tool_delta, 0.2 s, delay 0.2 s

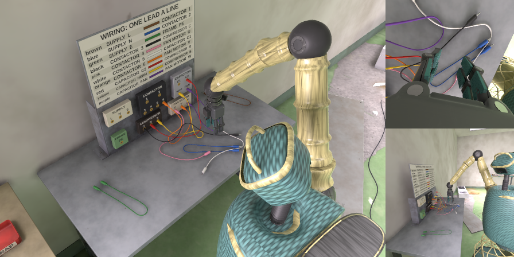R 96 1095 1079, 5 100 3, 54 0 -84, 48. Base. Camera 1193, 0 72 70, 100 0 0

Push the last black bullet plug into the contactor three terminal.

R575520527496497564500 B500500500
